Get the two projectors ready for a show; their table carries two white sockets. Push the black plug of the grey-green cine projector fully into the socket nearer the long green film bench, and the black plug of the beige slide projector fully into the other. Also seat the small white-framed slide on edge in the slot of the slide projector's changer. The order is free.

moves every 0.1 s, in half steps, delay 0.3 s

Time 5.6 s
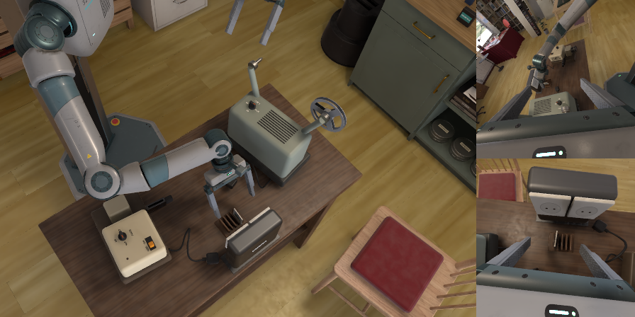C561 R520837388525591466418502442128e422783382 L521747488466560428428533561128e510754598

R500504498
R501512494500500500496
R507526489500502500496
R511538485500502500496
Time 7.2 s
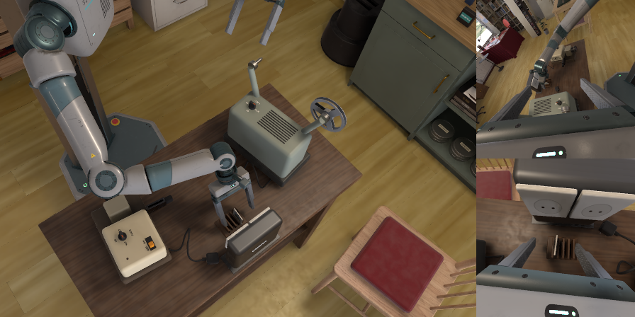C561 R523849383525591466417501444100e424787385 L521747488466560428428533561128e510754598

R498496502500500500496
R498498502500500500496
R498496502500500500496
R498498502500500500496
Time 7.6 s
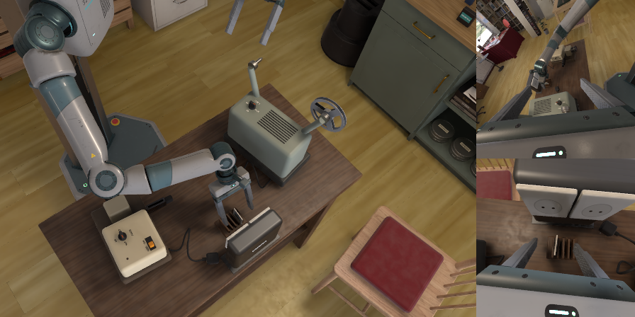C561 R523849383525591466417501444092e424787385 L521747488466560428428533561128e510754598

R498498502500500500496
R498498502500500500496
R498496502500500500496
R498496500500500500496
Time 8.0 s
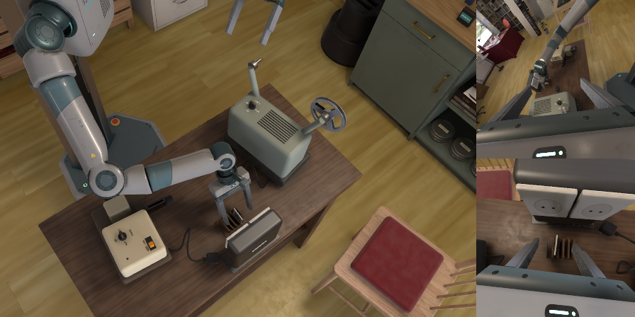C561 R523849383525591466417501444084e424787385 L521747488466560428428533561128e510754598

R498496500500500500496
R498498500500500500496
R498498502500500500496
R498498502500500500496
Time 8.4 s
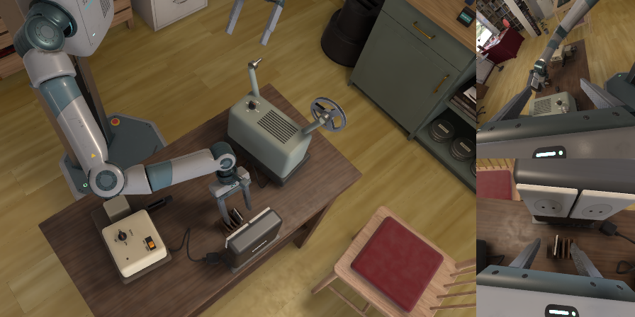C561 R523849383524591466417501444076e424787385 L521747488466560428428533561128e510754598

R498498502500500500496
R498498502498500500496
R498496502498500500496
R498496502500500498496
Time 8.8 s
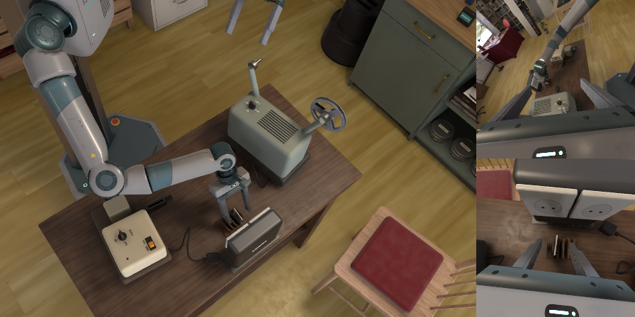C561 R523849383524591466417501444068e424787385 L521747488466560428428533561128e510754598

R498496502500500498496
R496498502500500500496
R498498502500500500496
R498498502500500500496
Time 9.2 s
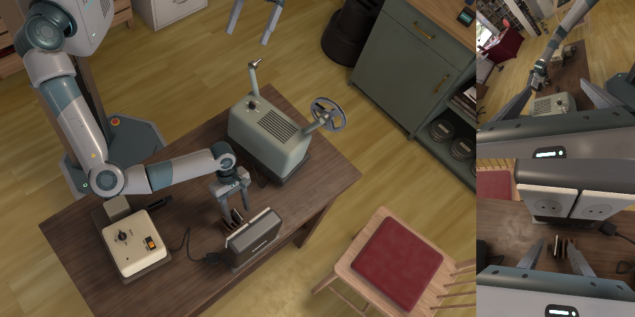C561 R523849383525591466417501444060e424787385 L521747488466560428428533561128e510754598

R498498502500500500496
R498496502500500500496
R498496500500500500496
R498496500500500500496
